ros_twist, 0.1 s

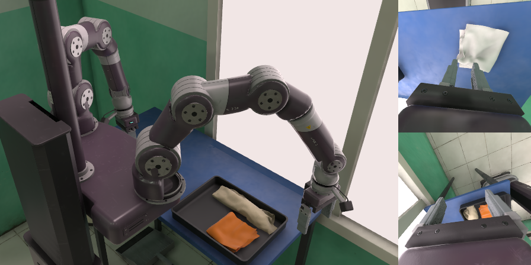R 379 -475 170, -1 0 -100, -99 16 1, 93. L 308 263 91, 0 -16 -99, 21 97 -16, 34. Base. Camera -444 -794 1041, 60 56 -58, 69 -72 1

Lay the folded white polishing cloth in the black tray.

right_twist: {linear: {x: 0.002, y: 0.003, z: 0.000}, angular: {x: 0.00, y: 0.00, z: 0.00}}
right_gripper: {position: 0.093}
left_twist: {linear: {x: -0.003, y: 0.198, z: -0.061}, angular: {x: 0.06, y: 0.03, z: -0.07}}
left_gripper: {position: 0.034}
cmd_vel: {linear: {x: 0.000, y: 0.000}, angular: {z: 0.00}}
